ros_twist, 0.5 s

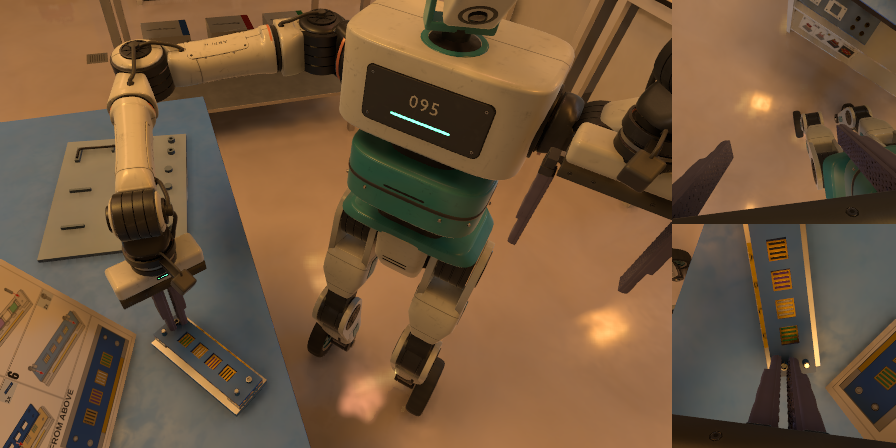R 505 -235 42, 0 0 -100, 93 -37 0, 8. L 263 264 315, 0 0 -100, 0 -100 0, 128. Base. Camera 737 162 745, -61 -30 -74, -51 86 7

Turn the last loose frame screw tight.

right_twist: {linear: {x: 0.000, y: 0.000, z: 0.000}, angular: {x: 0.00, y: 0.00, z: -0.09}}
right_gripper: {position: 0.023}
left_twist: {linear: {x: 0.000, y: 0.000, z: 0.000}, angular: {x: 0.00, y: 0.00, z: 0.00}}
left_gripper: {position: 0.128}
cmd_vel: {linear: {x: 0.000, y: 0.000}, angular: {z: 0.000}}
